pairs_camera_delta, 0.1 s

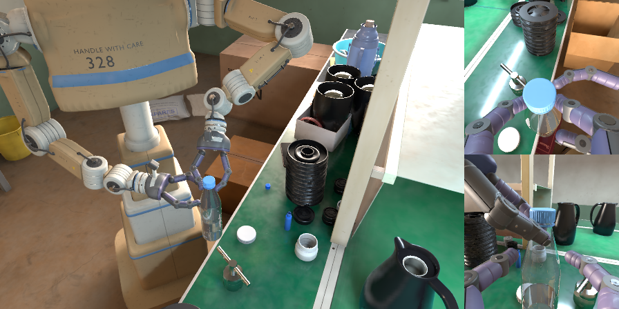R -92 105 901, 98 14 -13, -19 63 -76, 55, tips 0 -36 146, 0 36 147. L -62 84 883, -10 98 -14, -99 -8 13, 27, tips 0 21 146, 0 -22 146. Camera 861, -2 -77 -63

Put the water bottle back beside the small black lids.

R: position x=+0 y=+0 z=+0 grip=+1 thumb thumb_x=+0 thumb_y=+0 thumb_z=+0 index index_x=+0 index_y=+1 index_z=+0 | L: position x=+31 y=-13 z=-10 grip=-15 thumb thumb_x=+0 thumb_y=-16 thumb_z=-6 index index_x=+0 index_y=+23 index_z=-9
